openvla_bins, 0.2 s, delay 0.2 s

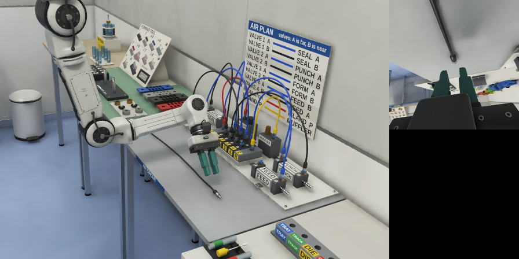R 55 137 1374, 25 95 -21, 90 -15 40, 20. Base. Camera 1615, 5 -91 -42

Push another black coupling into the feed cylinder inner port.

129 130 127 128 128 128 54 128 128 128
